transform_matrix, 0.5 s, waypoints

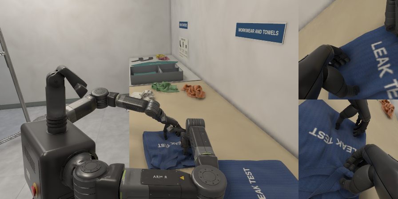R 572 -156 837, -5 5 -100, 68 73 0, 26, tips 16 24 124, 21 64 126, 4 66 125, -12 66 122, -28 69 109. L 644 -9 822, 1 0 -100, -94 34 -1, 62, tips 15 -8 124, 21 -85 125, 4 -85 125, -12 -86 122, -28 -88 109. Base. Camera -88 -683 1458, 60 70 -37, 74 -67 -6
right matrix: -0.729 0.683 -0.051 0.572 0.681 0.731 0.047 -0.156 0.069 -0.001 -0.998 0.837; gripper: 0.026; thumb: 0.016 0.024 0.124; index: 0.021 0.064 0.126; middle: 0.004 0.066 0.125; ring: -0.012 0.066 0.122; little: -0.028 0.069 0.109
left matrix: -0.343 -0.939 0.010 0.644 -0.939 0.343 -0.002 -0.009 -0.001 -0.011 -1.000 0.822; gripper: 0.062; thumb: 0.015 -0.008 0.124; index: 0.021 -0.085 0.125; middle: 0.004 -0.085 0.125; ring: -0.012 -0.086 0.122; little: -0.028 -0.088 0.109
base: 0.000 0.000 0.000

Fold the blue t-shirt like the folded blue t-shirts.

right matrix: -0.728 0.683 -0.056 0.567 0.682 0.730 0.051 -0.163 0.075 -0.001 -0.997 0.837; gripper: 0.009; thumb: 0.015 0.032 0.124; index: 0.021 0.052 0.125; middle: 0.004 0.056 0.125; ring: -0.012 0.056 0.122; little: -0.028 0.058 0.109
left matrix: -0.343 -0.939 0.001 0.644 -0.939 0.343 0.000 -0.008 -0.001 -0.001 -1.000 0.819; thumb: 0.014 -0.008 0.124; middle: 0.005 -0.086 0.125; ring: -0.013 -0.086 0.122
base: 0.000 -0.001 0.000
